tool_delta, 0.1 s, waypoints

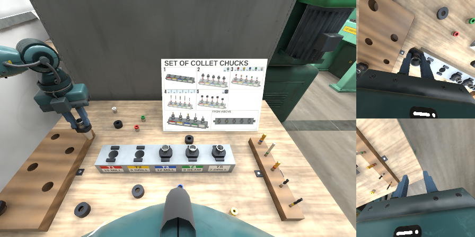R 479 338 169, 1 100 0, 97 -1 -25, 39. L -308 338 333, -1 100 -1, 97 1 26, 24. Base. Head 0 44. Camera 507, 0 69 72, 100 0 0

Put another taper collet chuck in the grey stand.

R499500500500500500500 L463565499500499500490 B501500500 E501497
